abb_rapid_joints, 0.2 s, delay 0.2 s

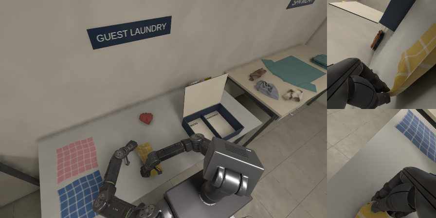R joints 51 8 -90 92 55 -63 -3, 341 117 34, -5 -24 -97, 3 97 -24, 0, tips 13 33 106, 20 43 106, 3 42 106, -11 38 102, -23 40 92. L joints 39 36 -61 70 116 -31 -93, 579 119 38, 38 -27 -88, -22 90 -37, 0, tips 11 -34 105, 18 -43 106, 3 -37 104, -10 -38 102, -24 -40 92. Torso joints 799. Base. Camera 51 213 1116, 54 -33 -77, -47 -88 5
T_ROB_R: MoveAbsJ [51.0,7.8,-89.8,91.7,54.6,-63.3,-3.1], vmax, fine, tool0;
T_ROB_R: g_MoveTo 0.0;
T_ROB_R: Set_thumb [13.0,33.1,106.1];
T_ROB_R: Set_index [19.7,42.7,105.7];
T_ROB_R: Set_middle [2.6,41.6,106.2];
T_ROB_R: Set_ring [-10.7,38.1,102.1];
T_ROB_R: Set_little [-23.0,40.3,92.0];
T_ROB_L: MoveAbsJ [39.3,35.9,-60.5,70.1,115.7,-30.7,-93.0], vmax, fine, tool0;
T_ROB_L: g_MoveTo 0.0;
T_ROB_L: Set_thumb [11.5,-34.4,104.7];
T_ROB_L: Set_index [17.7,-43.1,105.8];
T_ROB_L: Set_middle [3.4,-37.2,104.2];
T_ROB_L: Set_ring [-10.1,-38.4,102.2];
T_ROB_L: Set_little [-23.6,-40.2,91.9];
Set_torso [799.4];
Set_base [0.0,0.0,0.0];

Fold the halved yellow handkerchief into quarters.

T_ROB_R: MoveAbsJ [50.7,6.8,-90.2,90.7,53.7,-63.0,-2.8], vmax, fine, tool0;
T_ROB_R: Set_thumb [13.6,51.7,100.5];
T_ROB_R: Set_index [17.0,32.4,101.9];
T_ROB_R: Set_middle [3.5,36.4,103.6];
T_ROB_R: Set_ring [-10.7,38.0,102.1];
T_ROB_R: Set_little [-23.0,40.2,92.0];
T_ROB_L: MoveAbsJ [38.3,35.8,-59.3,69.5,116.4,-30.8,-95.0], vmax, fine, tool0;
T_ROB_L: Set_thumb [13.4,-47.4,100.0];
T_ROB_L: Set_index [17.3,-33.5,101.6];
T_ROB_L: Set_middle [3.6,-36.0,103.5];
T_ROB_L: Set_ring [-10.1,-39.1,102.2];
T_ROB_L: Set_little [-23.5,-40.9,91.9];
